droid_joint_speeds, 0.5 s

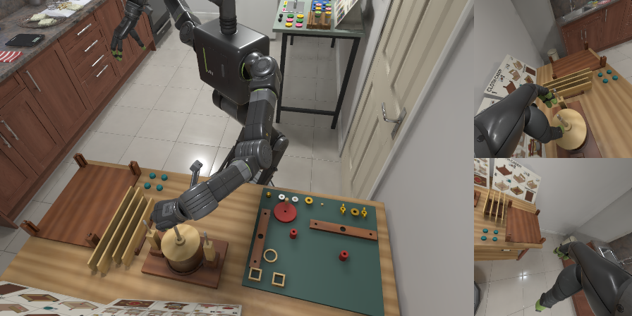R joints 40 115 -3 139 107 -72 44, 273 -319 436, 0 0 -100, 100 0 0, 96, tips 15 -12 123, 21 106 124, 4 106 125, -13 107 122, -28 104 102. L joints 65 36 -10 51 68 -103 -41, 558 385 292, -17 -20 -97, -73 69 -1, 46, tips 15 -16 124, 24 -77 126, 7 -77 125, -10 -40 66, -22 -39 59. Torso joints 373. Base. Camera 696 861 1042, -42 -52 -74, -74 67 -4

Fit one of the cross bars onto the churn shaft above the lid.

[0.00, 0.00, 0.00, 0.00, 0.00, 0.00, 0.00, 0.00, 0.000, 0.000, 0.000, 0.000, 0.000, 0.000, 0.000, 0.000, 0.000, 0.000, 0.000, 0.000, 0.000, 0.000, 0.000, -0.90, 0.56, 0.42, 0.93, 0.39, 0.20, 0.57, 0.52, 0.000, 0.000, 0.000, 0.000, 0.000, 0.000, 0.000, 0.000, 0.000, 0.000, 0.000, 0.000, 0.000, 0.000, 0.000, -0.001, 0.000, 0.000, 0.000]
